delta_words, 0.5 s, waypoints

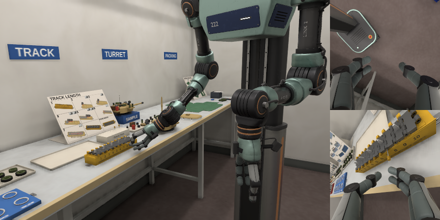R -164 391 1100, -80 60 -3, 47 65 60, 14, tips 0 -16 145, 12 15 146, -12 15 146. L 218 338 585, 4 100 2, -6 2 -100, 62, tips 0 40 146, 12 -39 147, -12 -39 147. Base. Camera 441, 0 20 98, 100 3 0

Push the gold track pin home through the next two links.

R left 12 up 3 away 8 tipaway 0 close 1t500500500i500500500m500500500 L right 0 cw 1 close 1t500500500i500501500m500500499 B500500500
